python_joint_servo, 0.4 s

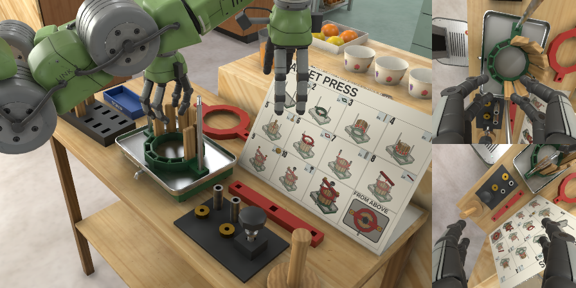R joints 15 20 84 12 114 156 48, 570 -331 344, 0 1 -100, 64 77 1, 126, tips 18 -74 147, 18 74 147, -18 74 147, -18 -74 147. L joints -30 9 53 48 54 -140 -91, 515 -49 186, 2 0 -100, 100 9 2, 53, tips 18 34 147, 18 -34 147, -18 -27 147, -18 20 147. Torso joints 753. Base. Camera -6 -782 728, 55 60 -58, 74 -67 1
right.servo_j([0.267, 0.357, 1.459, 0.206, 1.985, 2.716, 0.837])
right.gripper.move(0.126)
right.move_thumb(0.018, -0.074, 0.147)
right.move_index(0.018, 0.074, 0.147)
right.move_middle(-0.018, 0.074, 0.147)
right.move_ring(-0.018, -0.074, 0.147)
left.servo_j([-0.522, 0.164, 0.920, 0.842, 0.935, -2.451, -1.582])
left.gripper.move(0.053)
left.move_thumb(0.018, 0.034, 0.147)
left.move_index(0.018, -0.034, 0.147)
left.move_middle(-0.018, -0.027, 0.147)
left.move_ring(-0.018, 0.020, 0.147)
torso.move(0.753)
base.move(0.000, 0.000, 0.000)

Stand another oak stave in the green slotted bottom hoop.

right.servo_j([0.268, 0.359, 1.453, 0.208, 1.987, 2.713, 0.838])
left.servo_j([-0.425, -0.277, 1.237, 0.996, 1.001, -2.540, -1.247])
left.move_index(0.018, -0.035, 0.147)
